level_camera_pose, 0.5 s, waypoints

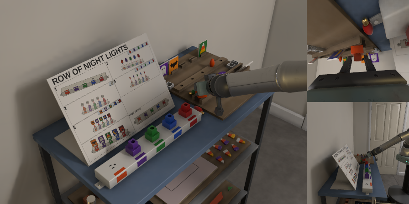R 182 768 1101, -22 57 79, -96 1 -27, 38. Base. Camera 1703, 0 61 80, 100 0 0
R546692525478557579404501473038 B500500500

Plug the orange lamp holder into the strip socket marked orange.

R546692525478557579404501473012
